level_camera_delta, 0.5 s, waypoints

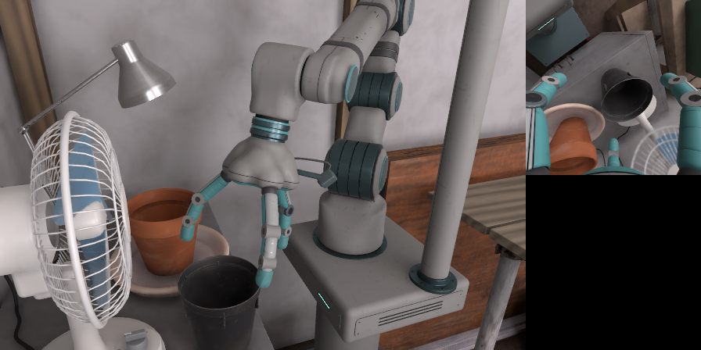R -33 354 525, -21 95 -24, -64 -32 -70, 178, tips 0 -99 179, 85 49 179, -85 50 179. Camera 506, 0 40 92, 100 1 0

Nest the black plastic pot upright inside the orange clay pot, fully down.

R493539492500500500471t500508501i487493502m513492502
